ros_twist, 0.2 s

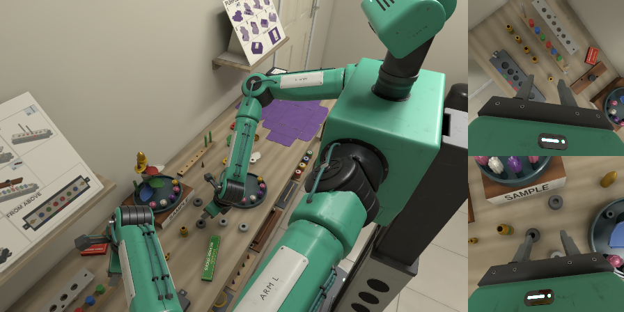R 494 121 64, 50 -4 -87, -8 -100 0, 59. L 514 515 254, 33 27 -90, 65 -76 1, 51. Base. Camera 72 670 975, 37 -64 -67, -87 -49 0

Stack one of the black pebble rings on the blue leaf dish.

right_twist: {linear: {x: -0.001, y: 0.072, z: -0.018}, angular: {x: 0.00, y: -0.01, z: 0.63}}
right_gripper: {position: 0.059}
left_twist: {linear: {x: 0.000, y: 0.000, z: 0.000}, angular: {x: 0.00, y: 0.00, z: 0.00}}
left_gripper: {position: 0.051}
cmd_vel: {linear: {x: 0.000, y: 0.000}, angular: {z: 0.00}}
